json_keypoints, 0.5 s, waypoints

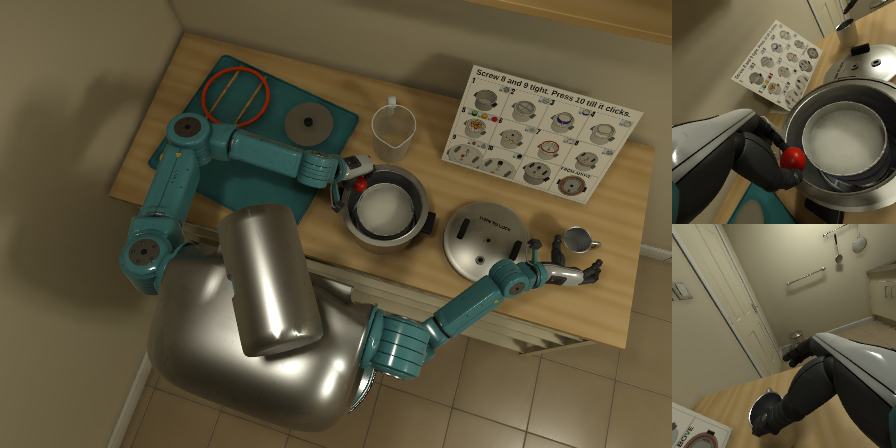R 422 -603 156, 84 -29 -45, -33 -94 0, 92, tips 15 -7 124, 21 101 125, 4 100 125. L 425 -44 191, 0 0 -100, -81 59 0, 18, tips 15 -23 125, 15 -70 125, 6 -44 65. Base. Camera -42 -202 1395, 27 14 -95, 32 -95 -5
{"right": {"points": [321.1, -567.7, 210.1, 440.7, -550.0, 156.1, 403.8, -656.0, 156.2], "thumb": [15.1, -6.9, 124.2], "index": [20.6, 100.6, 125.3], "middle": [4.2, 100.2, 125.2]}, "left": {"points": [424.1, -43.9, 310.5, 409.1, -32.3, 190.5, 440.1, -54.8, 190.6], "thumb": [15.0, -23.4, 124.6], "index": [15.4, -69.7, 125.3], "middle": [6.3, -43.6, 64.9]}, "base": [0.0, 0.0, 0.000]}

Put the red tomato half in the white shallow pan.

{"right": {"points": [321.0, -567.8, 209.6, 440.9, -549.5, 155.8, 404.0, -656.2, 155.9], "thumb": [15.1, -7.7, 124.3], "index": [20.6, 100.5, 125.3], "middle": [4.3, 100.1, 125.1]}, "left": {"points": [401.5, -121.5, 318.1, 393.2, -113.2, 198.1, 409.8, -129.6, 198.1], "thumb": [15.3, -29.9, 123.6], "index": [15.4, -64.2, 124.1], "middle": [6.3, -44.6, 63.9]}, "base": [0.1, 0.0, 0.000]}
